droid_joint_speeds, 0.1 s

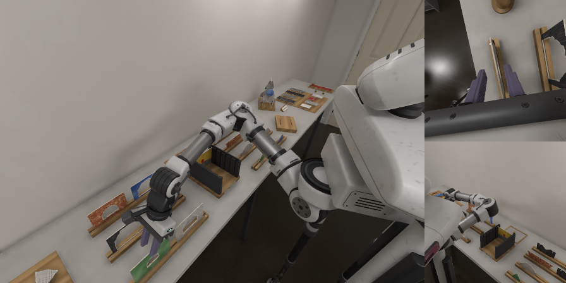R joints 44 109 -90 119 -77 58 9, 683 202 141, 17 37 -91, 91 -42 0, 32. Torso joints 634. Base. Camera 444 440 753, 19 -78 -60, -96 -26 3

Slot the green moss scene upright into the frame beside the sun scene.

[-0.02, -0.01, -0.04, 0.00, -0.04, -0.02, 0.01, 0.71, 0.000, 0.000, 0.000, 0.00]
